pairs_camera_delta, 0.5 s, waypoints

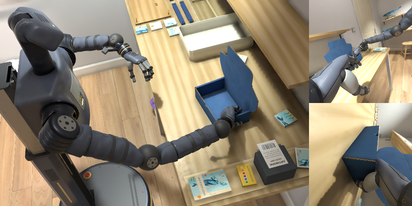R 370 79 1503, 78 21 59, -30 -70 64, 6, tips 12 32 124, 21 53 125, 4 54 125, -13 55 121, -28 54 109. L -65 -112 1581, 26 94 24, -75 4 66, 70, tips 15 -4 124, 21 -89 125, 4 -89 125, -13 -90 122, -27 -91 109. Base. Camera 2030, -13 -65 -75

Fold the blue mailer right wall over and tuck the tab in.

R: position x=+0 y=+2 z=+2 rotation rx=+0.5 ry=+0.2 rz=-1.0 grip=+13 thumb thumb_x=+1 thumb_y=-7 thumb_z=-1 index index_x=+0 index_y=+9 index_z=+0 middle middle_x=+0 middle_y=+8 middle_z=+0 ring ring_x=+0 ring_y=+9 ring_z=+0 little little_x=+0 little_y=+8 little_z=+0 | L: position x=+0 y=+0 z=+0 thumb thumb_x=+0 thumb_y=-1 thumb_z=+0 index index_x=+0 index_y=+0 index_z=+0 middle middle_x=+0 middle_y=+0 middle_z=+0 ring ring_x=+0 ring_y=+0 ring_z=+0 little little_x=+0 little_y=+0 little_z=+0 | base forward=+0 left=+0 turn_left=+0.0
